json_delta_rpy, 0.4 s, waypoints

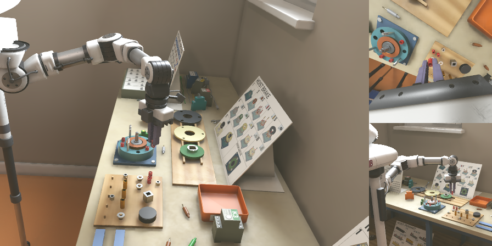R 738 -246 148, 1 0 -100, 65 -76 1, 12. Base. Camera 692 -1167 684, 13 88 -45, 99 -9 11

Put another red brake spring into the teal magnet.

{"arm": {"position": {"x": -13.9, "y": 164.7, "z": -13.0}, "rotation": {"roll": 0.3, "pitch": 0.4, "yaw": -1.7}, "grip": 0.08}}
